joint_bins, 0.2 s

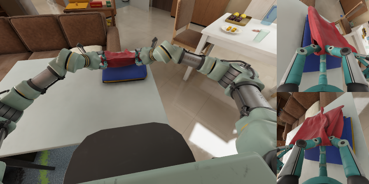R joints 72 37 -75 100 -152 58 13, 674 -94 130, 72 41 -56, -37 -46 -81, 4, tips 0 -11 144, 10 4 145, -8 4 144. L joints 64 36 -62 101 -154 65 3, 674 106 130, 72 -40 -56, 38 -45 81, 6, tips 0 12 144, 10 -5 143, -8 -4 143. Torso joints 253. Base. Head -9 52. Camera 102 -11 531, 61 -9 -79, -15 -99 0

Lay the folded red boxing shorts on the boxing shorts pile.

122 130 128 134 123 130 133 0 128 128 128 128 128 128 128 128 128 121 130 127 134 123 129 133 0 128 128 128 128 128 128 128 128 128 128 128 128 128 128 128
